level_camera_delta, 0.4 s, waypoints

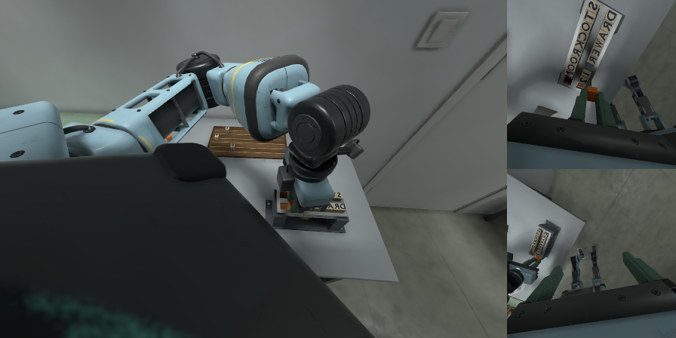R 315 86 -15, 0 100 0, 65 0 -76, 110. L 89 332 174, 0 100 0, 12 0 -99, 17. Base. Head 50 51. Camera 480, 0 78 63, 100 0 0

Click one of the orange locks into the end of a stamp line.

R500500500 L490510553501521500483 B500500500 E499500
